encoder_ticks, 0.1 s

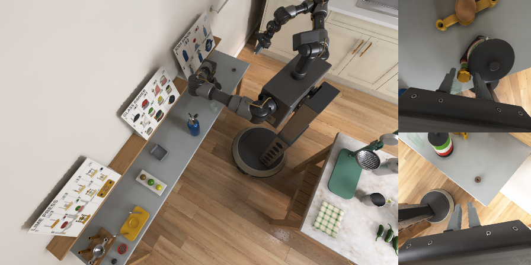R joints 108 57 -109 128 -56 4 -85, 459 -252 1044, 17 38 -91, 91 -41 0, 15. L joints 92 21 -112 93 -70 2 -40, 529 173 908, -1 0 -100, -38 -93 0, 41. Torso joints 787. Base. Camera -133 793 2250, 32 -22 -92, -69 -72 -7
3282,2700,807,3500,1407,2091,1083,15,3099,2286,779,3112,1256,2067,1594,41,787,0,0,2048

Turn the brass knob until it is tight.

3283,2700,807,3501,1407,2092,1083,15,3094,2290,790,3110,1248,2065,1934,41,786,0,0,2048
